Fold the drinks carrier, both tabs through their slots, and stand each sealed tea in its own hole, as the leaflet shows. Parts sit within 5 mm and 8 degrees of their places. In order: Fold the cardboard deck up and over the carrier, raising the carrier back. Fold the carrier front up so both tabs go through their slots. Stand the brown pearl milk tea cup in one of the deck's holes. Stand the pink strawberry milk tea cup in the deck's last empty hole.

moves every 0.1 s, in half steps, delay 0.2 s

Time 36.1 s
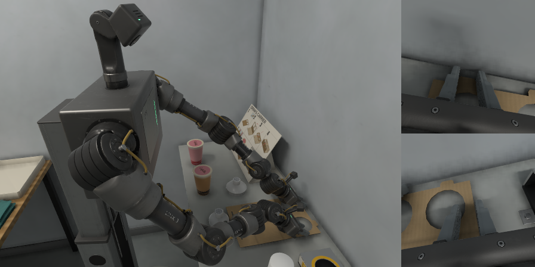C529 R589712425574565516521500402026e489661364 L607717468576564512516500401028e516635498

R389502497499476503507e430528430
R391502496501476502500e435520432
R387502498501474502500e439514432
R389502497501474502500e441508435
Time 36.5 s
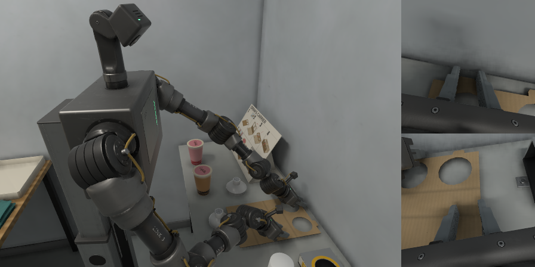C529 R566712424570566527537500407033e476667349 L607717468576564512516500401028e516635498

R398504497499478503503
R416508497498482501500
R441516498500486500500
R469522500
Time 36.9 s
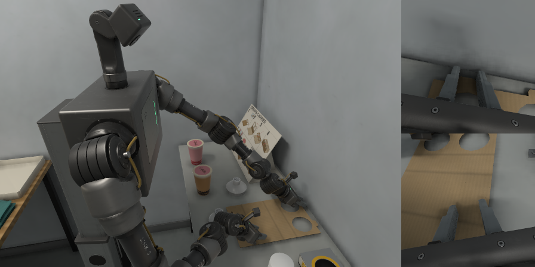C529 R545712423563567538552500414036e465668337 L607717468576564512516500401028e516635498

R489522501
R496518500
R500512500 L500492500
R500512500 L497480499499500498500
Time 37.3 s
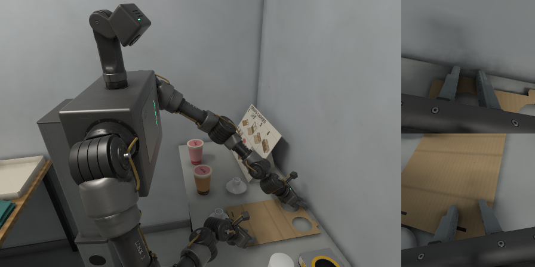C529 R539716423562567541556500417036e463669336 L607717468576564512516500401028e516635498

R499514498 L497464499500500496500
R497514499 L495450498501500493500
L490434498500502491500
R497514499497498504500 L485426496500502491500
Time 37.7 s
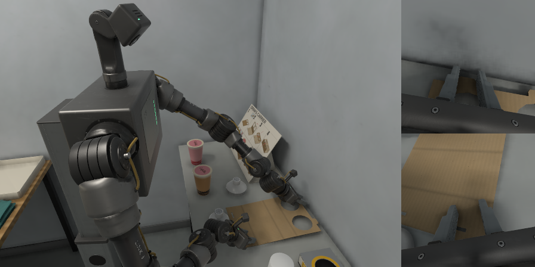C529 R539717423562566542555500417036e462669336 L607712468577562513516500401029e517632504

L479422495501502488500
R498514496 L475422495503500487500
L470426493503500487500
L467428492500500487500
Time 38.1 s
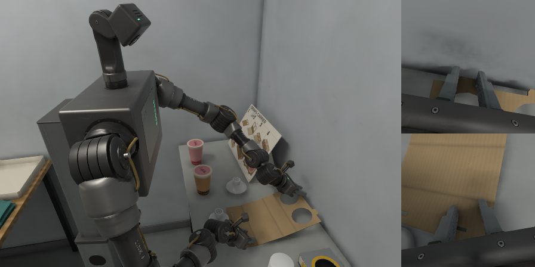C529 R539717423562566542556500417036e463668336 L604698468581557513516500401029e518627513

L461428493500500487500
L455428491502502486500
L448432490502502486500
L445438489503500487500
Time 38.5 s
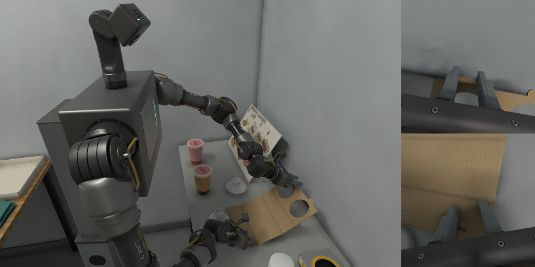C529 R539717423562566542556500417036e463668336 L595681466587547514516500401029e520617522

L439442490501500488500
L436446487501500488500
L429450488503500487500
L425456488503500487500
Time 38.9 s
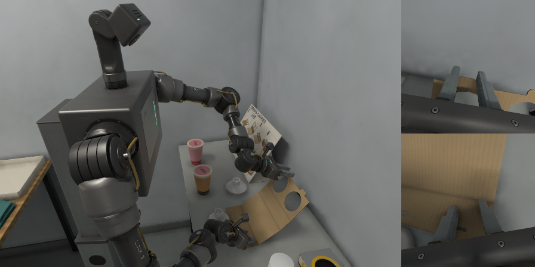C529 R539717423562566542556500417036e463668336 L583668464591538514516500401029e525605522

L425466488503500487500e518468469
L430476490502500490500e505502482
L450488494e497518495
L476500496e496516502
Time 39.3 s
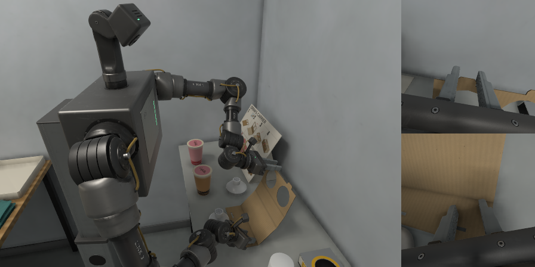C529 R539717423562566542556500417036e463669336 L570659462594530515516500401029e529597516

L511512504499500503500e495512512
L547524510499500507500
L573534513499500512500
L588544515498500514500
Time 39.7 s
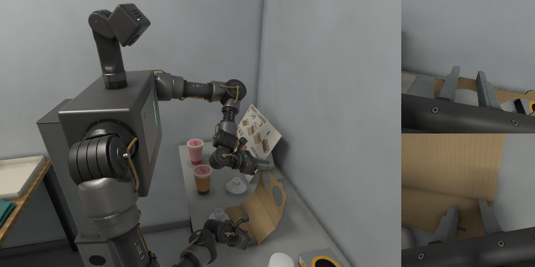C529 R539717423562566542556500417036e463669336 L565658461595529515516500401028e528600517

L589556514497500517500
L587562513497500517500
L580570512497500517500
L575576512497500517500e479560495
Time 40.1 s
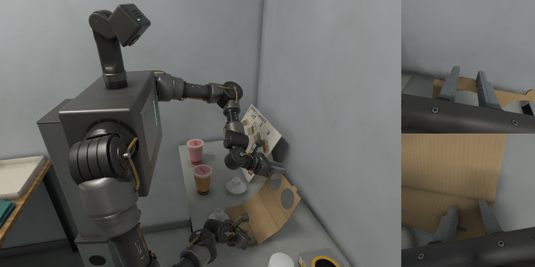C529 R539717423562566542556500417036e463669336 L582667464591539514516500401029e524608523

L567580509497500517500
L558584509499500516500
L548578507498500514500
L536566505499500512500
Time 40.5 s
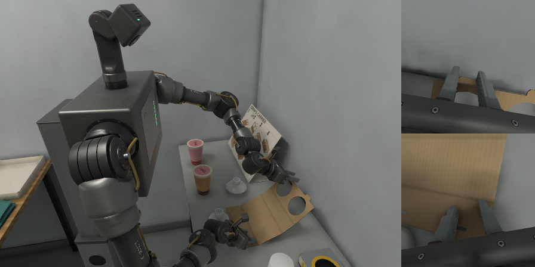C529 R539717423562566542556500417036e463669336 L595681466587548513516499401029e521617522

L521544503500500509500
L510522502
hold
hold
